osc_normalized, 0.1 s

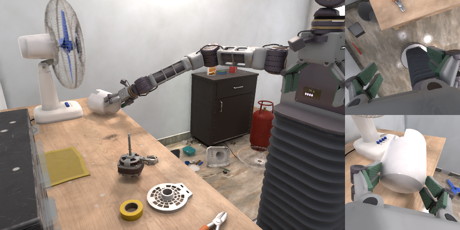R 631 -814 73, 47 -71 -52, -88 -35 -32, 101. L 437 135 322, -1 0 -100, 0 -100 0, 112. Camera 1003 439 490, -48 -80 -36, -86 51 0

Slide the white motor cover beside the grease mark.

[0.003, 0.010, 0.002, 0.002, 0.001, -0.007, -0.79, 0.000, 0.000, 0.000, 0.000, 0.000, 0.000, -1.00]
